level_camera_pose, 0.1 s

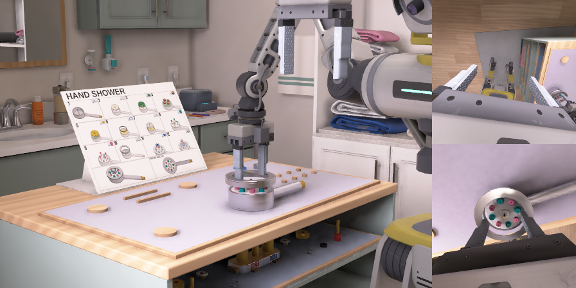R 83 349 1562, 0 100 0, 74 0 68, 68. L 144 65 998, 0 100 0, -54 0 84, 110. Base. Camera 442, 0 18 98, 100 0 0
R521587640500600500574500568068 L536516500500600500446500584110 B500500500

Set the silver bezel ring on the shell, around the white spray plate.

R521588640500600500574500568073
